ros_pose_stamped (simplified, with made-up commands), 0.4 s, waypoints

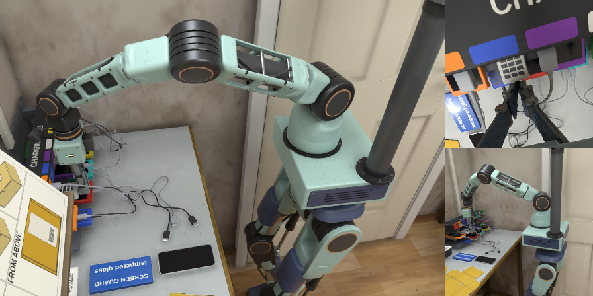R 623 -39 115, -1 0 -100, 4 -100 0, 7. Base. Camera 415 746 929, -15 -73 -67, -98 17 3
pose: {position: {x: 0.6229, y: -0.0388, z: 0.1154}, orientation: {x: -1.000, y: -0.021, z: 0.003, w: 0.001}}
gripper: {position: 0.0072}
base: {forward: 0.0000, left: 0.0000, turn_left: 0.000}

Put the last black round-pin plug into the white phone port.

pose: {position: {x: 0.6207, y: -0.0383, z: 0.1164}, orientation: {x: -1.000, y: -0.019, z: -0.001, w: 0.000}}
gripper: {position: 0.0174}
base: {forward: 0.0002, left: -0.0002, turn_left: 0.000}
